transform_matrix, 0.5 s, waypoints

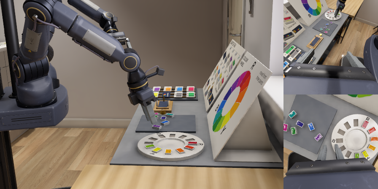R 471 -439 70, 31 6 -95, 19 -98 0, 26. L 429 49 233, 13 -72 -68, -99 -13 -5, 110. Camera 234 -1562 453, 18 95 -25, 98 -19 -4
right matrix: 0.931 0.193 0.308 0.471 0.184 -0.981 0.060 -0.439 0.314 0.001 -0.949 0.070; gripper: 0.026
left matrix: 0.058 -0.990 0.129 0.429 -0.676 -0.134 -0.724 0.049 0.734 -0.046 -0.677 0.233; gripper: 0.110

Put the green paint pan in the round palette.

right matrix: 0.922 0.236 0.308 0.515 0.222 -0.972 0.078 -0.281 0.318 -0.004 -0.948 0.060
left matrix: 0.057 -0.990 0.130 0.429 -0.676 -0.134 -0.725 0.049 0.735 -0.047 -0.676 0.233
